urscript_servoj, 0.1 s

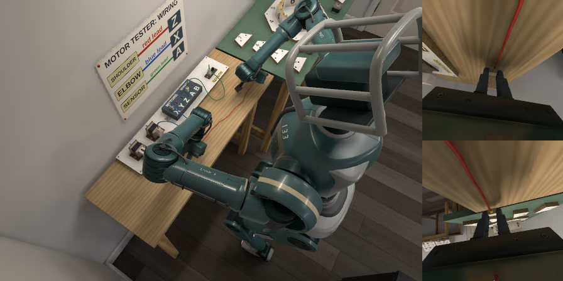R joints 94 50 -129 113 -118 101 -16, 371 -393 30, -4 -74 -68, 100 -7 1, 17. L joints 94 14 -122 99 -97 97 -9, 410 166 31, 3 62 -78, -100 6 1, 17. Torso joints 364. Base. Camera 88 467 1007, 26 -40 -88, -85 -53 0
servoj([1.6488, 0.8693, -2.2597, 1.9697, -2.0611, 1.7642, -0.2873]) # right
rq_move(216) # right
servoj([1.6393, 0.2528, -2.1259, 1.7254, -1.6900, 1.6939, -0.1552]) # left
rq_move(216) # left
set_torso([0.364])
set_base([0.000, 0.000, 0.0000])

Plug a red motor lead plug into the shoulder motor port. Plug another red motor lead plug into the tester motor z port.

servoj([1.7536, 0.9582, -2.2031, 2.0441, -1.9888, 1.7759, -0.3726]) # right
rq_move(255) # right
servoj([1.7198, 0.3463, -2.0553, 1.8098, -1.6384, 1.6860, -0.1880]) # left
rq_move(254) # left
set_base([0.000, 0.000, 0.0001])
